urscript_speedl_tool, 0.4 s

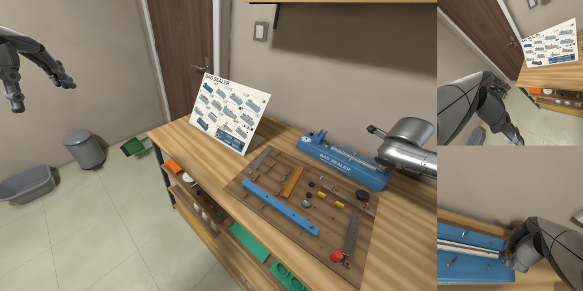R 629 483 439, 2 100 2, 94 -3 33, 9, tips 16 35 134, 25 61 134, 7 59 135, -11 47 60. L -374 153 358, 0 100 0, -6 0 -100, 104, tips 9 10 133, 25 -112 135, 6 -113 135, -11 -113 131. Base. Camera 567, 0 65 76, 100 0 0

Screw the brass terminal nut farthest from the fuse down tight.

speedl(in_tool([0.001, -0.002, 0.000, 0.00, -0.06, 1.27]), a=5) # right
rq_move(255) # right
set_thumb([0.000, 0.000, 0.000]) # right
set_index([0.001, 0.003, 0.000]) # right
set_middle([0.000, 0.000, 0.000]) # right
set_ring([0.000, 0.000, 0.000]) # right
speedl(in_tool([-0.001, -0.002, 0.001, 0.00, 0.00, 0.00]), a=5) # left
rq_move(0) # left
set_thumb([0.000, 0.000, 0.000]) # left
set_index([0.000, 0.000, 0.000]) # left
set_middle([0.000, 0.000, 0.000]) # left
set_ring([0.000, 0.000, 0.000]) # left
set_base([0.000, 0.000, 0.000])
